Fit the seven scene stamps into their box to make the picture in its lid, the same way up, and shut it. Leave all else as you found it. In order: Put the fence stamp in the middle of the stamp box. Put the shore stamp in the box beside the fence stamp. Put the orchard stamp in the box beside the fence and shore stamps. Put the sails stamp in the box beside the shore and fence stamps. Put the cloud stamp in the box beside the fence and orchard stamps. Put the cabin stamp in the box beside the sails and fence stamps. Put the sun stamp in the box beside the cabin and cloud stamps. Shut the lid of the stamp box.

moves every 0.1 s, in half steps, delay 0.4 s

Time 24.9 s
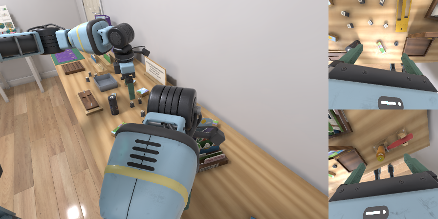C536 R499601318500600501527501404110e470563249 L460600424500600500527500404110e386553445

hold
L495492479
L484480445
L475466413
L468458391
L466454380
L466454377e547478481
L470460392e547464481
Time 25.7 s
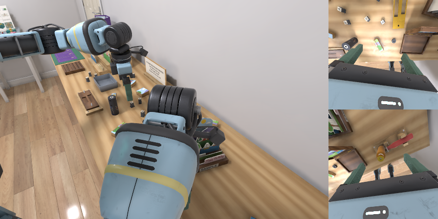C536 R499601318500600501527501404110e470563249 L458597416500600500527500404110e386552445

L476468415e539460483
L485480448e525468488
L493492478
hold
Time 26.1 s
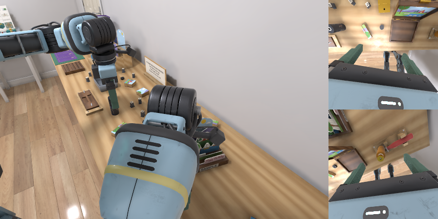C536 R499601318500600501527501404110e470563249 L451587391501600500526500404110e393550442

hold
hold
hold
B501503501
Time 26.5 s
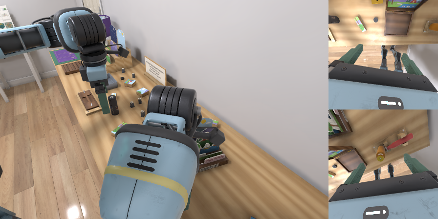C536 R499601318499600501527501404110e470563249 L448584381500600500527500404110e399544439

B502506502
B503509503
B504512504
B504515505
B505518506
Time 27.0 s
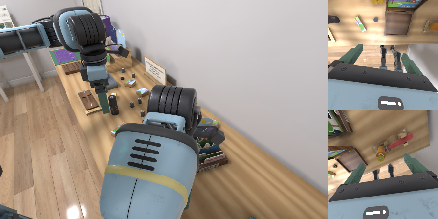C536 R499601318500600501527501404110e470563250 L448583382500600500527500404110e399544440

B506520507
B507523508
B507525509
B508527510
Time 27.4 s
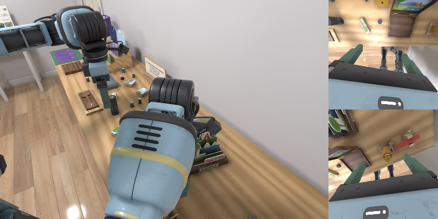C536 R499601326500600501528501404110e470563256 L447584389500600500528500404110e398544445

B509529510
B509532511
B510534512
B510535512
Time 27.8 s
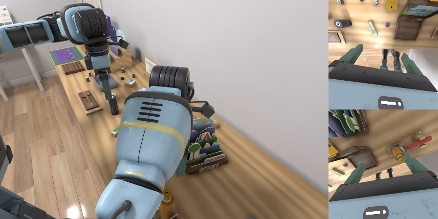C536 R498601340500600501530501405110e472563268 L445584402500600500530500405110e394544456

B511536512
B511537513
B511538513
B511539514
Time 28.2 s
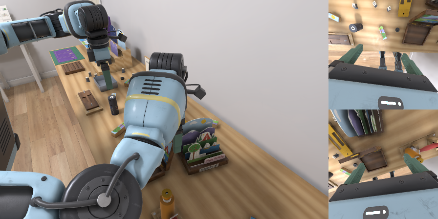C536 R497601359500600501534501406110e473563286 L442584419500600500534500406110e389544471

B512539514
B512540514
B512540513
B511540514
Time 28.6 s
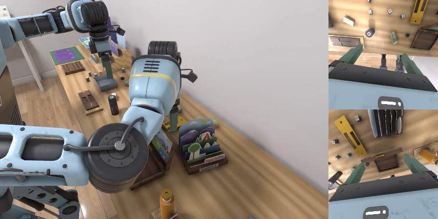C536 R495601381500600501537501407110e474563307 L437584439500600500537500407110e383544489

B511539514
B511538513
B512538513
B511537513
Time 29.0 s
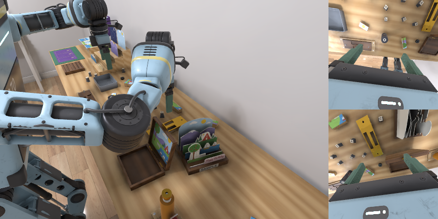C536 R492601405500600500541501409110e474563329 L432584460500600500541500409110e375544507

B510536513
B510534512
B510533511
B509531510
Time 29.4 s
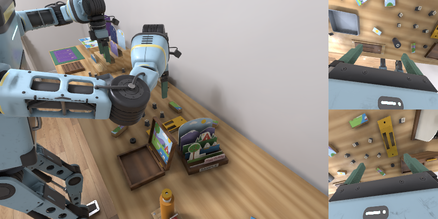C536 R488601427500600501545501411110e473563351 L425584479500600500545500411110e367544525

B509529510
B508527510
B507524509
B506522507
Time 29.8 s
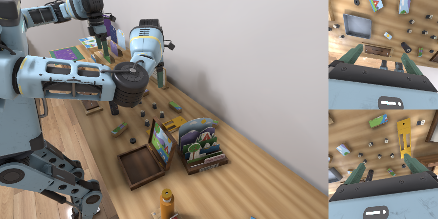C536 R483601447500600500548501412110e471563371 L419584497500600500548500412110e359544540

B506519506
B505517506
B504514505
B504512504
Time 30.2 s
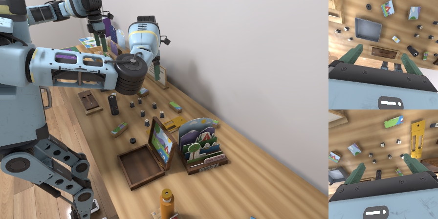C536 R479601462500600500550501414110e469563386 L414584510500600500550500414110e352544552

B503508503
B502505502
hold
hold
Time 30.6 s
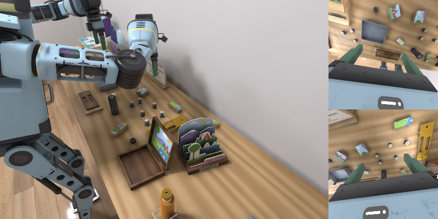C536 R477601471500600500552501414110e468563396 L411584518500600500552500414110e348544560

hold
hold
hold
hold
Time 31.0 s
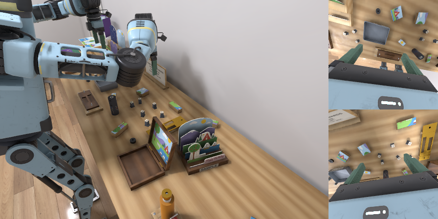C536 R476601473499600500552501415110e467563399 L410584520500600500552500415110e347544562

R500512500499500502500e501518503 L500510500499500502500e504518501
R498532499e503548507 L500528500e511548505
R497550498498500503500e506578509 L500546500498500503500e518576510
R497554501e508588510 L500552500e520584509
R500554500e506584509 L500554500e516582509
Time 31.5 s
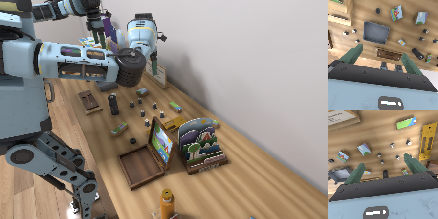C536 R477601473500600500552501415110e467563399 L410584520500600500552500415110e347544562

R502542501e506572509 L500544500e514570507
R502534501e509562508 L501536498e515562506
R500532500e511554505 L501534498e515558506
R501536498e513548502 L500536500e514558505
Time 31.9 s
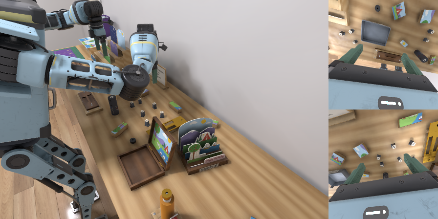C536 R476613473497600499552501415110e468578400 L410595520498600498552500415110e350559564

R502534501501500498500e514540500 L500536500e512556504
R502532501e514538500 L500534500501500498500e512552504
R502532501e514536500 L500532500e512552504
R500530500e513536502 L500532500e513552502
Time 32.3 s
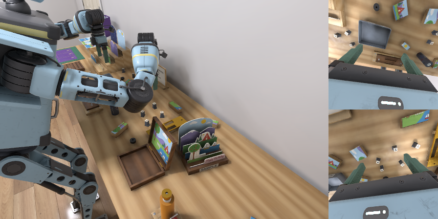C536 R476621473498600499552501415110e470592402 L410603520499600498552499415110e353573565

R500520500501500498500e512532504 L500522500501500498500e515544503
R502504501
L500500500
hold
